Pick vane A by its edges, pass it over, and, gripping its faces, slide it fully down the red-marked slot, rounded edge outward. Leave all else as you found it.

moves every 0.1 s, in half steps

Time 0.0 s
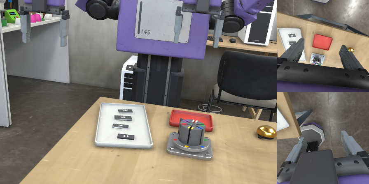C518 R439543467500600500401500510094e405480544 L541534464500600500599500490094e615473503

R500500500500500500460 L500500500500500500460
R507502495500494500460 L499500496500496502460
R516506489500486500460 L499502492503488504460
R538516474500466500482 L497502480505470507460
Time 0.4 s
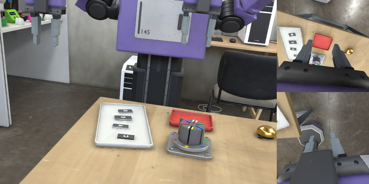C518 R440543466500600500400500507040e406480542 L541533464499600500600501492054e615473503

R562526456500444500500 L493506467510452513460
R585536440500422500500 L490506453513436516470
R600542429500408500500e549516401 L489508445517426517500
R609546423500402500500e556528396 L488508441521420519500
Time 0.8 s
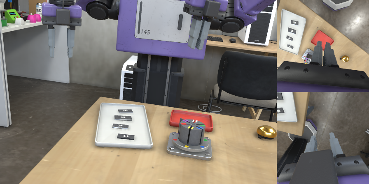C518 R452548458499600501405500469036e412480530 L539534457490599505596508525010e615477500

R611546423500400498500 L486508441525418518500
R611548423498400498500 L486506441527418516500
R611546421498398498500 L486506441529418514500
R611548423498400498500e581554410 L488506441533418513500
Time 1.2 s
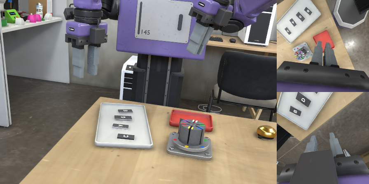C518 R473557443499600501444500417036e424486513 L537536446475596513568508573010e613482495

R609548422498402498500e585564415 L488506441534420513500
R598552427498414498500 L488506441536424510500
R578556433498430498500 L487506445536430508500
R552552447498454498500 L489504455532442507500
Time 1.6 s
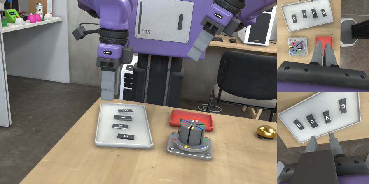C518 R489566431500600501489501401036e439497500 L535537436462590520530492595010e610487491

R528542463 L491502469523458504500
R513526478 L495500483514476502500
R505512491498498500500 L497500492506488501500
hold
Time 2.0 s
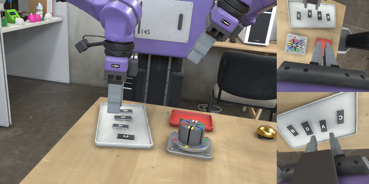C518 R491570428500600501496501400036e445502496 L534537433458588521516484597010e607489489

hold
hold
R500506498498500500491
R499516496
R499534494
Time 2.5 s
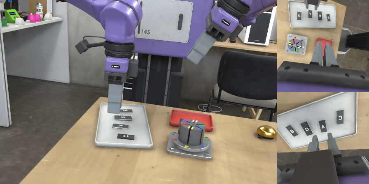C518 R491571427500600500496500400027e445502496 L534537433457588521515484598010e607489489

R501546494
R501550496
R501542496
R500530498
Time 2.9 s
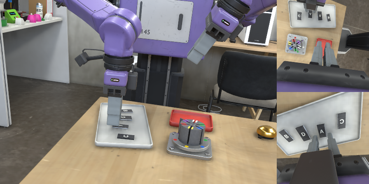C518 R492579426500600500496500400027e447506495 L534537433457588521515484598010e607489489

R500518498e498518498
R500508500e496510501
hold
hold
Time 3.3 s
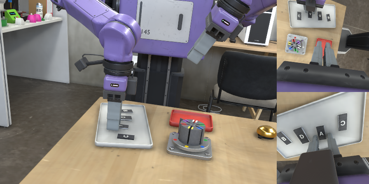C518 R492581426500600500496500400027e447508495 L534537433457588521515484598010e607489489

hold
R498502500502500500489
hold
hold
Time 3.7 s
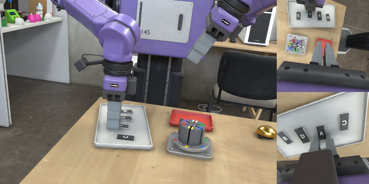C518 R491581426500600500496500400019e447508495 L534537433457588521515484598010e607489489

R500502500
R500502500500500500495 L500500500
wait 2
R500496500 L499500496502496500500
R500488502 L499500494504492501500
R507472507498502500500 L498502486510484500500
R514456514496504499500 L497502482516478501500
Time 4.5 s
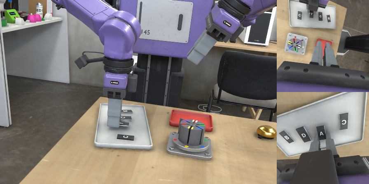C518 R492579427500600500496500400019e446507495 L534537431456587522510481598010e607490489

R529446516485510494500 L494502477521470503500
R539446516476518490500 L494502475525468502500
R548454508461528484500e456454527 L493502471525466502500
R549460502452536479500e456456529 L493502471527466502500
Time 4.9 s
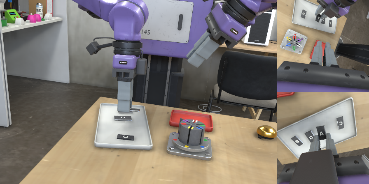C518 R498570429505599484483485403019e442499498 L533537427450583525492467594010e603493486

R550466496445542472500e458458531 L492504473525468502500
R550466494444542469500e468456529 L492506477522470500500
R550466496443542463500e478458526 L490512485518478501500
R550466498445538460500e487466520 L487516492512484500500
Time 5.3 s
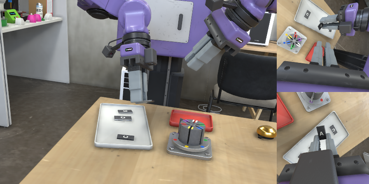C518 R507564428514586450455461420019e436492503 L531539423446579527478455587010e599496484

R550466498446536456500e490482514 L484524501
R550464498446534452500e488506504 L481526505502496500500
R546464499450530451500e485528494 L481528509
R544464499452526453500 L483524509
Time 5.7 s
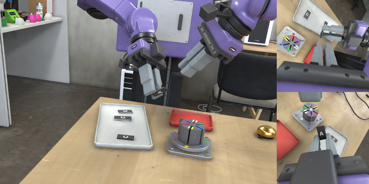C518 R514559428521565427433455441019e434491504 L529543424445579527476454585010e598498483

R534472498464518463500 L487518506
R522480498473512474500 L490512504
R510488498485506484500 L494506503
hold
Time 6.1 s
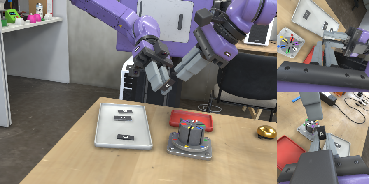C518 R519555428524547415420460455019e433497502 L527545425445579527476454585010e598498483

hold
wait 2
L498502500
L496506501
L490510504
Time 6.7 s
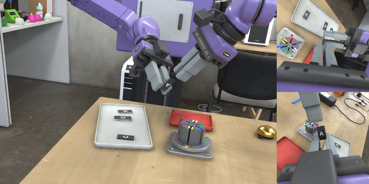C518 R519555428525546415420460455019e433498502 L526546425445579527476454585010e598499483

L489514506502500500500
L487516508
L487516506
L489514506
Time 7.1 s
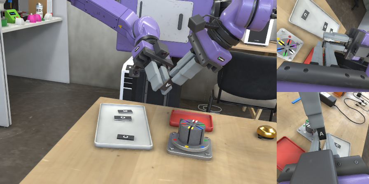C518 R519555428525546415420460455019e433498502 L524548426445579528475453585010e597500483

L492510503
L496506503
hold
hold
hold
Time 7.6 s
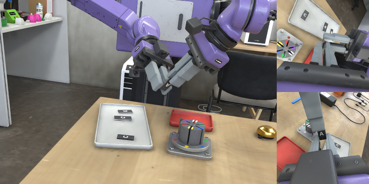C518 R519555428525546415420460455019e433498502 L523550426445579528476453585010e597500483

L500500500500500500490
hold
hold
hold
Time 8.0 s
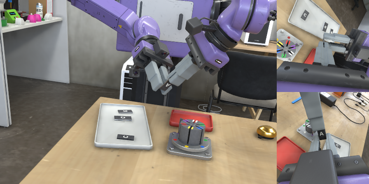C518 R519555428524546415420460455019e433498502 L523550426445579528475453585002e597500483

hold
hold
R500500500500500500510
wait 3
R499496508
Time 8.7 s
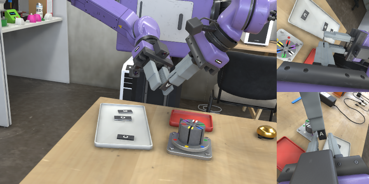C518 R519555428524546415420460455029e433498502 L523550426445579528476453585002e597500483

R496488523
R492480536
R487476543
R488478536500500500518 L500500498497502496500
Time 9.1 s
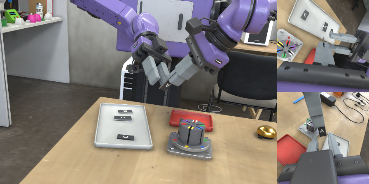C518 R517553432525546415420460455029e430496504 L523550426445579528476453585002e597500483

R490486526 L503500491492504491500
R490488516 L509502478485508480500
R488490514 L518504463474514468500
R483486517 L524506449466520455500
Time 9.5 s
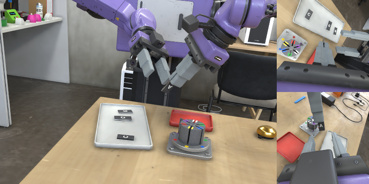C518 R516550436525547415420460455047e428494506 L525550423454585524475461589002e593499482

R479484522 L529506439461524446500
R478480524 L528506437460524442500
R478482526 L529510439463524445500
R480482524 L523518452470520454500
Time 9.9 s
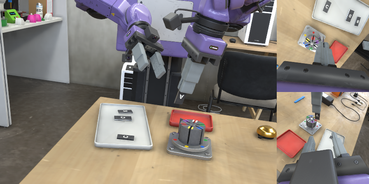C518 R512547440525547415420460455047e423492510 L530551413485599509480489597002e577498483

R481482523 L517530467481514469500
R485486519 L509534480489508482500
R488488514 L505532491
R493494507 L501522496
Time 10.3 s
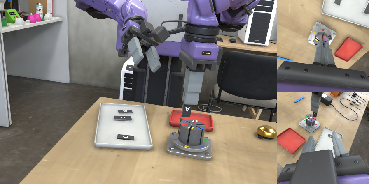C518 R509545444525547415420460455047e420491513 L532556409500600500486500599002e570501483

hold
hold
hold
L500502502
L502504500
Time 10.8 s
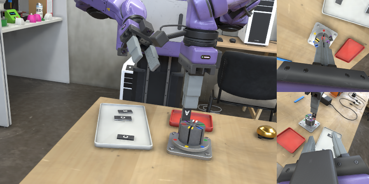C518 R509545444525547415420460455047e420491514 L532558409500600500486500599002e570502483

L502508500
L500510500
L500512500
L500510502
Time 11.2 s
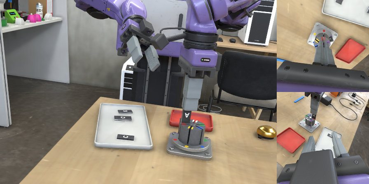C518 R509545444525547415420460455047e420491514 L532559409500600500486500599002e571502483

L500508502
hold
L500502500
hold
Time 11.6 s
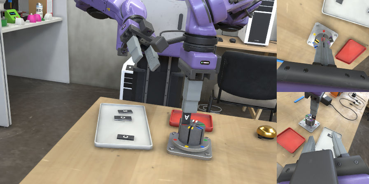C518 R509545444525547415420460455047e420491514 L532560409500600500486500599002e571502483

hold
hold
L500506500
L500512500
L500522500
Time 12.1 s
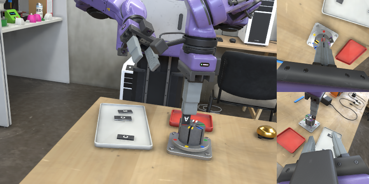C518 R509545444525547415420460455047e420491514 L532562409500600500486500599002e571503483

L502528500
L502530502
L502528502
L500520500
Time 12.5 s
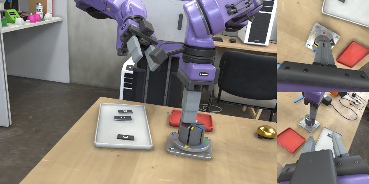C518 R509545444525547415420460455047e420491514 L532567409500600500486500599002e572504482

L500514500
hold
hold
hold
L500500500500500502512
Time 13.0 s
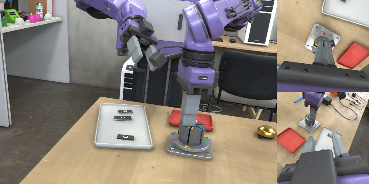C518 R509545444525547415420460455047e420491514 L532568409500600500486500599002e572505482

hold
hold
hold
L500498502500500500526
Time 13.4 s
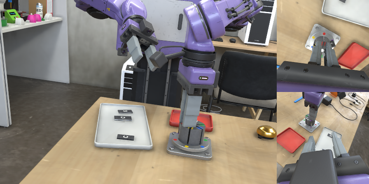C518 R509545444525547415420460455047e420491514 L532568409499600500486500599014e572505482

L500494502
L502488502
L503470506
L506450509
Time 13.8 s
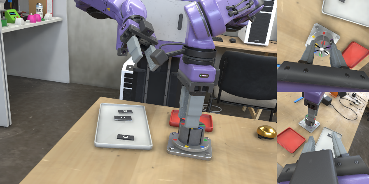C518 R509545444525547415420460455047e420491514 L532566409499600500486500599040e573504482

L507426517
L510410525e523432517
L511402529
L513406528
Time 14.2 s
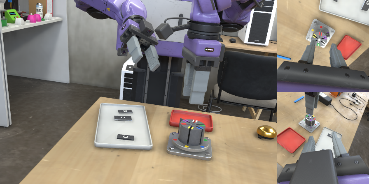C518 R509545444525547415420460455047e420491514 L533555412499600500486500599040e577493485

L510424525
L507448517
R500500500 L504474510
hold
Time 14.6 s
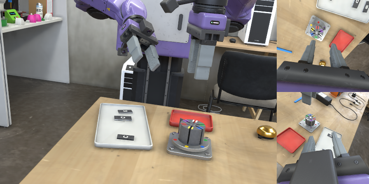C518 R509544444525547415420460455047e420491514 L535542416499600500486500599040e580487487

hold
hold
hold
hold
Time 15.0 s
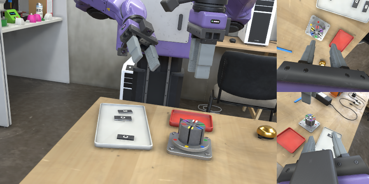C518 R509544444525547415420460455047e420491514 L535542416499600500486500599040e580487487

hold
hold
hold
hold
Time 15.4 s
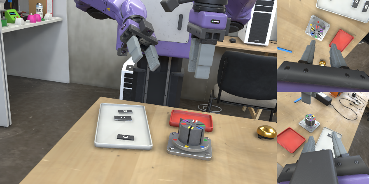C518 R509544444525547415420460455047e420491514 L535542416499600500486500599040e580487487

done
